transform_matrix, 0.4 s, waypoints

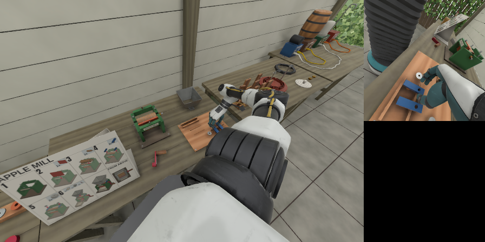R 181 -594 823, -10 4 -99, 36 93 0, 32, tips 15 23 124, 24 70 126, 6 70 125, -10 40 67, -21 39 59. Base. Head -50 51. Camera 43 -65 1495, 39 -48 -79, -77 -64 1
matrix: -0.926 0.363 -0.101 0.181 0.361 0.932 0.041 -0.594 0.109 0.002 -0.994 0.823; gripper: 0.032; thumb: 0.015 0.023 0.124; index: 0.024 0.070 0.126; middle: 0.006 0.070 0.125; ring: -0.010 0.040 0.067; little: -0.021 0.039 0.059
base: 0.000 0.000 0.000
head: -0.880 0.895

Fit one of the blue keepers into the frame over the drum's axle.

matrix: -0.925 0.363 -0.108 0.182 0.361 0.932 0.038 -0.593 0.114 -0.003 -0.993 0.795; ring: -0.011 0.040 0.066
head: -0.878 0.894
